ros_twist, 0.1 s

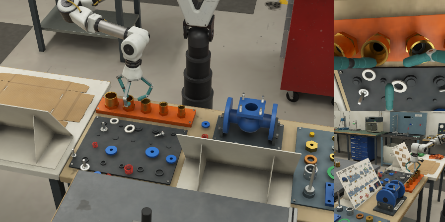R 421 -212 57, 7 -6 -100, 55 84 -2, 49, tips 0 -30 168, 27 16 168, -27 15 167. Base. Camera 2012 364 1445, -74 -19 -65, -24 97 -2

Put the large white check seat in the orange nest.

twist: {linear: {x: 0.110, y: -0.157, z: -0.034}, angular: {x: 0.04, y: 0.12, z: 0.21}}
gripper: {position: 0.049}
thumb: {thumb_x: 0.000, thumb_y: 0.000, thumb_z: 0.000}
index: {index_x: 0.000, index_y: 0.000, index_z: 0.000}
middle: {middle_x: 0.000, middle_y: 0.000, middle_z: 0.000}
cmd_vel: {linear: {x: 0.000, y: 0.000}, angular: {z: 0.00}}
